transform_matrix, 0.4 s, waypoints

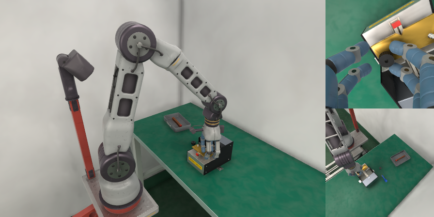R 694 -102 100, 0 0 -100, 47 88 0, 27, tips 19 -22 147, 18 22 147, -18 22 147, -18 -21 147. Base. Camera 119 -625 715, 48 74 -46, 83 -56 -3
matrix: -0.885 0.466 0.001 0.694 0.466 0.885 0.004 -0.102 0.000 0.004 -1.000 0.100; gripper: 0.027; thumb: 0.019 -0.022 0.147; index: 0.018 0.022 0.147; middle: -0.018 0.022 0.147; ring: -0.018 -0.021 0.147
base: 0.000 0.000 0.000

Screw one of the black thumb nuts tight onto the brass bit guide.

matrix: -0.978 0.208 0.001 0.684 0.208 0.978 0.001 -0.090 -0.001 0.001 -1.000 0.100; middle: -0.018 0.021 0.147
